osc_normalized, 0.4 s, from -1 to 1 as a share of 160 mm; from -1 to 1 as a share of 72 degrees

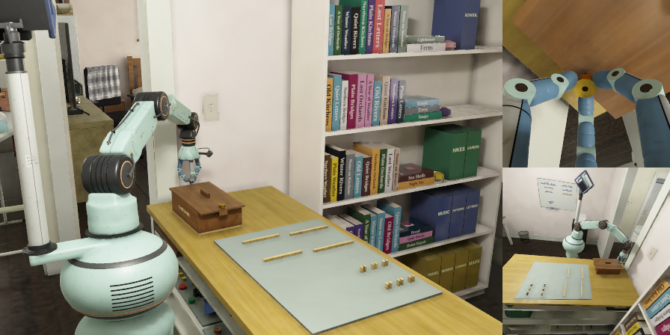R 514 -422 931, 0 0 -100, -39 92 0, 19, tips 0 -18 146, 15 7 146, -14 8 146. Base. Camera -1493 242 1586, 87 -41 -28, -43 -90 -1

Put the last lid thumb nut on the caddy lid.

[0.000, -0.001, -0.022, 0.000, 0.000, 0.000, 0.94, 0.000, 0.000, 0.000, 0.000, 0.000, 0.000, 0.000, 0.000, 0.000, 0.000, 0.000, 0.000]
